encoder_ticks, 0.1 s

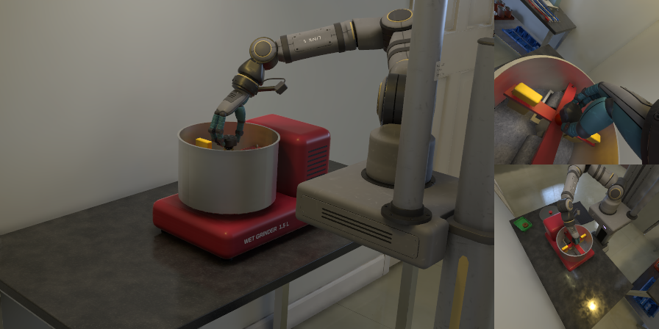R joints 60 67 81 108 141 -49 126, 453 99 233, 0 1 -100, 13 99 1, 33, tips 13 16 104, 20 61 105, 6 61 105. Torso joints 586. Base. Camera -679 1227 731, 65 -69 -33, -72 -70 4
2735,2807,2974,3274,3652,1487,3480,33,13,16,104,20,61,105,6,61,105,586,0,0,2048

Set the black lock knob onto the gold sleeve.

2737,2807,2974,3276,3652,1489,3481,18,15,29,101,19,55,104,5,55,104,586,0,0,2048
